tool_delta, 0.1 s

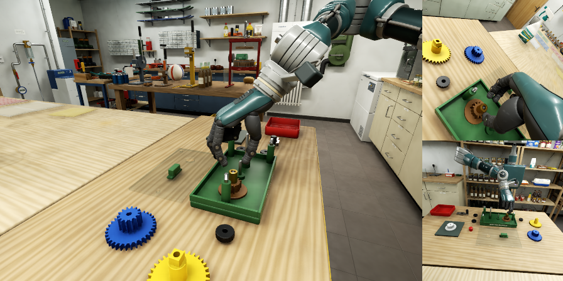R 46 197 392, 0 100 0, -100 0 0, 28, tips 15 25 124, 24 68 125, 6 68 125, -10 40 65, -21 39 59. Base. Camera 290, 0 37 93, 100 1 0

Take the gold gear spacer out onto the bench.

R500500500500500500503t500499500i500502501m500501500r500500501l500500501 B500500500
